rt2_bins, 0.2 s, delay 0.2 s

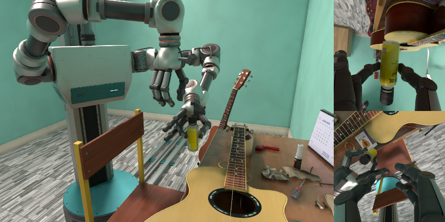R 641 23 312, 0 1 -100, 13 -99 -1, 53, tips 0 -38 144, 23 20 147, 0 33 146, -23 20 147. L 654 103 180, 67 -61 -43, 68 74 2, 28, tips 0 23 144, 23 -89 140, 0 -22 146, -23 -89 140. Base. Camera 1146 -372 471, -76 57 -29, 60 80 -2

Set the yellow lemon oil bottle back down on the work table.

0 128 127 128 128 128 128 148 128 128 128 128 128 128 128 128 128 128 128 128 137 163 129 127 129 138 228 128 128 128 128 128 128 128 128 128 128 128 128 128 128 128
